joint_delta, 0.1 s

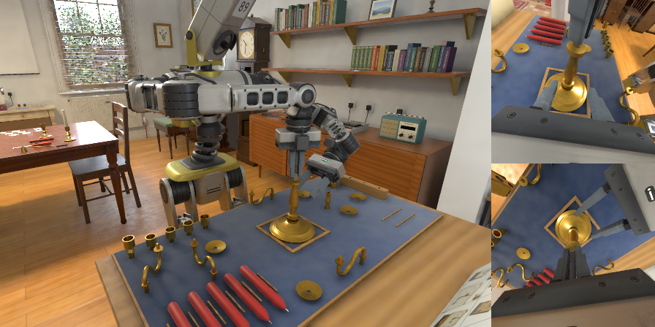R joints 94 2 -92 81 -86 89 -75, 420 65 1021, 0 0 -100, 44 90 -1, 11. L joints 39 55 -53 103 -67 58 -69, 410 120 946, 0 -83 -56, -100 1 -1, 57. Torso joints 463. Base. Camera 941 -453 1316, -78 52 -35, 56 83 -1

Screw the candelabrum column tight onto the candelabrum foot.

R503501496500505495794490 L536559489517472600484513 B500500500
